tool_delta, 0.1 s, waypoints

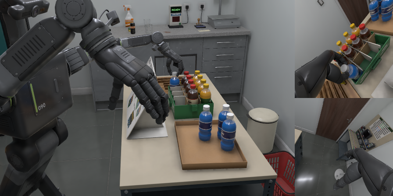R -32 272 523, 0 100 0, 92 0 -38, 96, tips 15 -12 123, 21 106 124, 4 106 125, -13 107 122, -28 104 102. L 132 565 1505, 1 100 0, -95 0 31, 22, tips 15 -28 124, 24 -65 125, 7 -65 124, -10 -42 56, -22 -41 51. Base. Camera 731, -2 43 90, 100 4 0

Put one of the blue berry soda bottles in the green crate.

R500501500500500500500 L500501501499501500503t500501500i500497500m500497500r500500500l501500500 B500499500
